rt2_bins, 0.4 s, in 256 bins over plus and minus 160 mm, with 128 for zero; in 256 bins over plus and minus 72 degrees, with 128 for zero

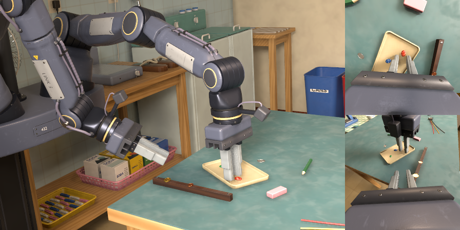R 524 -59 834, 79 33 -51, 38 -92 0, 20. L 675 -6 797, 5 -1 -100, -20 -98 0, 21. Camera 1136 -944 1254, -52 80 -29, 85 52 -8

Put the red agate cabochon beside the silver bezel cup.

0 128 128 128 128 128 128 209 129 127 128 128 128 128 213
